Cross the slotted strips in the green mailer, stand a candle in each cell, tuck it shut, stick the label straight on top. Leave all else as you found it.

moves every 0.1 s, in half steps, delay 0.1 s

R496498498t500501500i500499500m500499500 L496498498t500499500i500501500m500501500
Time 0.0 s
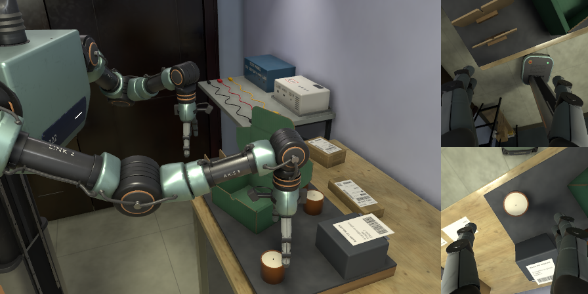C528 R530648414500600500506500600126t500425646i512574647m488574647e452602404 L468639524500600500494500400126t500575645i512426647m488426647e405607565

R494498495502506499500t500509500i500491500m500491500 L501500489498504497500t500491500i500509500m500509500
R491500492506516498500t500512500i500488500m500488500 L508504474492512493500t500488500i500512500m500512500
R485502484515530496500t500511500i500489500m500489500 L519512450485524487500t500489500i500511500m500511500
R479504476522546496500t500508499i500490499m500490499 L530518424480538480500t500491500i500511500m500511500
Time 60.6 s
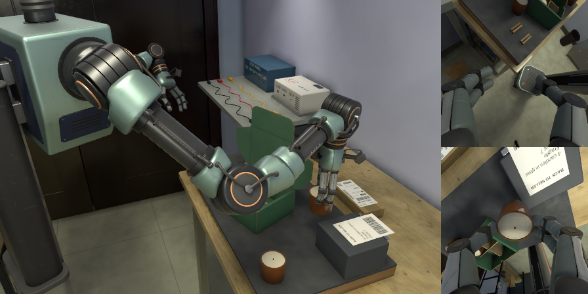C528 R559639447493600507486506401056t500464645i512536646m488536647e503602398 L450633589537579451454470417072t500545645i512456646m488456647e381603555

R419516484495486506500
R434520500496484505500
R455516507498486504500
R476506506500492503500
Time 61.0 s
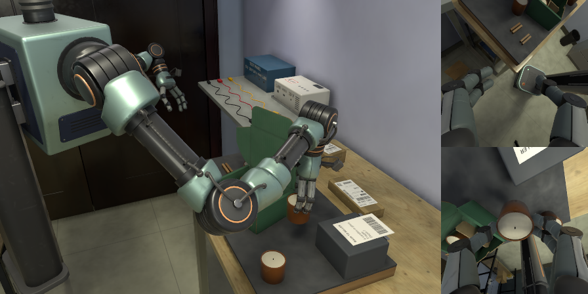C528 R544643444489599503496503400056t500464645i512536646m488536647e496605386 L450633589537579451454470416072t500545645i512456646m488456647e381603555

hold
hold
hold
hold
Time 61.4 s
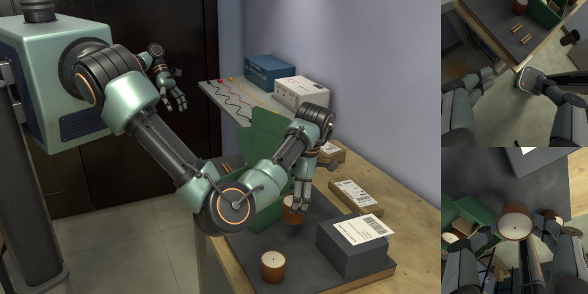C528 R543643444489599503497503400056t500463645i512536646m488536647e496605386 L450633589537579451454470416072t500545645i512456646m488456647e381603555

hold
R498498501
hold
hold
hold
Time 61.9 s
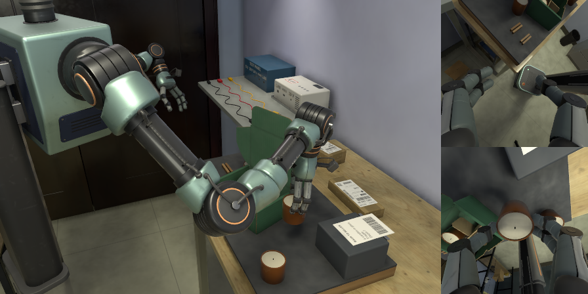C528 R543644444489599503497503400056t500463645i512536646m488536647e496605387 L450633589537579451454470416072t500545645i512456646m488456647e381603555

B496499500
B486498501
B470496502
B456494502
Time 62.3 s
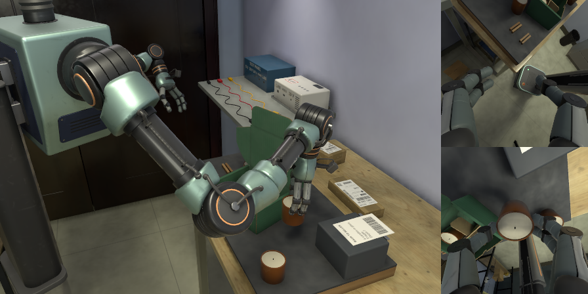C528 R541644442488599502497502400056t500463645i512536646m488536647e493605383 L447634587536579451454469417072t500545645i512456646m488456647e377603551

B444492502
B440491503
B441491503
B448492503
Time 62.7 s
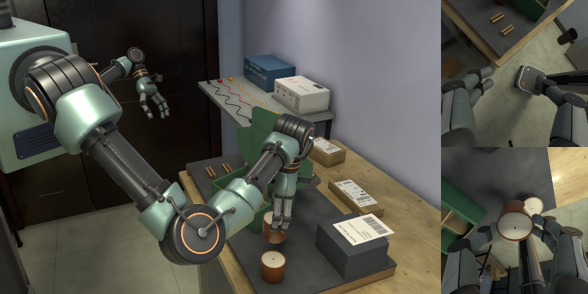C528 R524643422489599503498503400056t500464645i512536646m488536647e478605365 L429632566537579452455471416072t500545645i512456646m488456647e361603533

B458494502
B475497501
hold
hold
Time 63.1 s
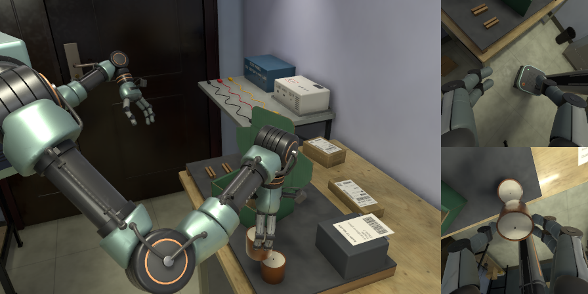C528 R516643413489599503498503400056t500464645i512536646m488536647e471605357 L422633556538579452455470416072t500545645i512456646m488456647e355603523

hold
hold
hold
hold
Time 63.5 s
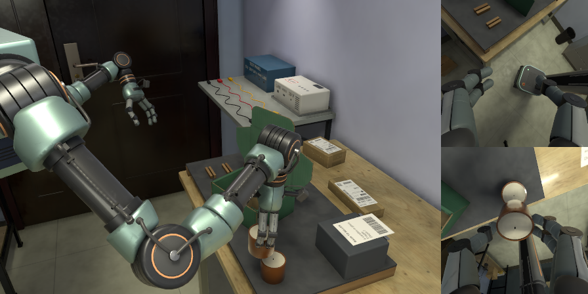C528 R518644415488599503498502400056t500463645i512536646m488536647e471605357 L424634559537579451455469416072t500545645i512456646m488456647e355603523

hold
hold
hold
hold
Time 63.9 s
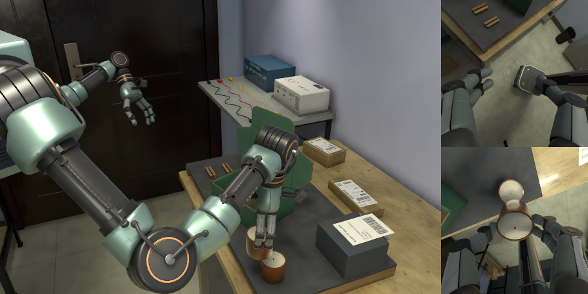C528 R517643414489599503498503400056t500464645i512536646m488536647e471605356 L422633558537579452455470416072t500545645i512456646m488456647e354603523

R500496503
R500494510503494498500
R504490525508488494500
R515486552514476489500
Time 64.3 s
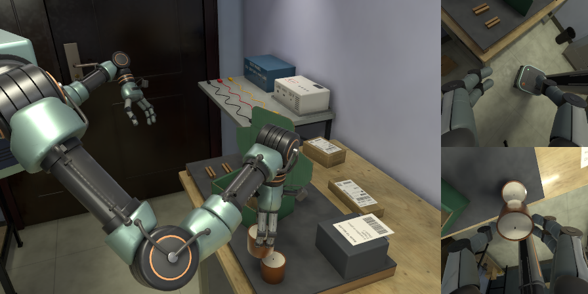C528 R518643416489599504501504400056t500464645i512536646m488536647e471606357 L423633558537579452455470416072t500545645i512456646m488456647e354603523

R523484576517466487500
R526484596518456484500
R525484604514450482500
R517484611507446482500
